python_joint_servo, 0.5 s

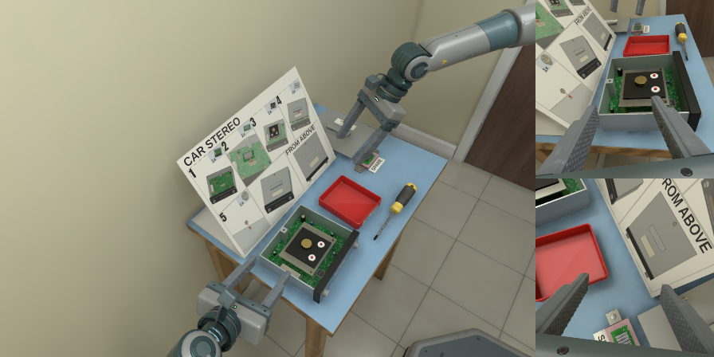R joints 76 56 -90 104 -97 52 -6, 653 -249 102, 30 39 -87, 80 -60 0, 94. L joints 34 37 -28 87 102 -73 115, 639 167 103, 10 -88 -47, -99 -11 0, 70. Torso joints 712. Base. Camera 406 423 815, 40 -50 -77, -82 -56 -7
right.servo_j([1.334, 0.980, -1.562, 1.813, -1.698, 0.905, -0.104])
right.gripper.move(0.094)
left.servo_j([0.593, 0.653, -0.487, 1.518, 1.774, -1.283, 2.000])
left.gripper.move(0.070)
torso.move(0.712)
base.move(0.000, 0.000, 0.000)

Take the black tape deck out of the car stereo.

right.servo_j([1.305, 0.680, -1.555, 2.014, -2.236, 1.207, 0.963])
left.servo_j([0.592, 0.653, -0.487, 1.519, 1.773, -1.282, 2.000])
